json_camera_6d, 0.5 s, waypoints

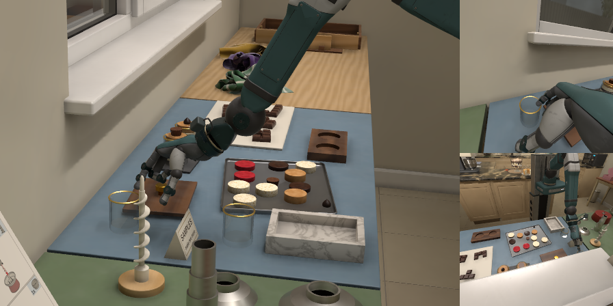R -152 72 1486, -49 87 -8, -62 -28 73, 52, tips 15 1 125, 15 92 126, 6 44 74. Camera 1439, 4 -94 -33
{"arm": {"position": [-0.152, 0.072, 1.486], "rotation": [-0.611, -0.408, -0.678, -0.623, -0.281, 0.730], "gripper": 0.052, "thumb": [0.015, 0.001, 0.125], "index": [0.015, 0.092, 0.126], "middle": [0.006, 0.044, 0.074]}}

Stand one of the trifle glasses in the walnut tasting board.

{"arm": {"position": [-0.170, 0.058, 1.500], "rotation": [-0.618, -0.423, -0.663, -0.603, -0.287, 0.744], "gripper": 0.052, "thumb": [0.015, 0.001, 0.125], "index": [0.015, 0.092, 0.126], "middle": [0.006, 0.044, 0.074]}}
